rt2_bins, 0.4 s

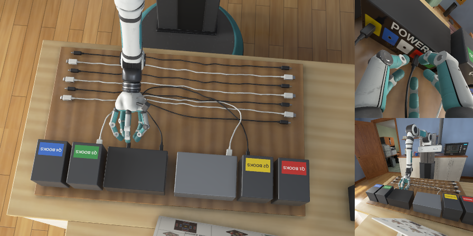R 704 -151 64, 87 0 -50, -15 -95 -27, 39, tips 0 -27 147, 26 -8 147, 16 22 146, -16 23 147, -26 -9 147. Base. Camera 1074 31 1412, -31 -2 -95, -7 100 0

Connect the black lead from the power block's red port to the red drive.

0 108 129 147 128 128 128 193 128 128 128 128 128 128 128 128 128 128 128 128 128 128 128 128 128 128
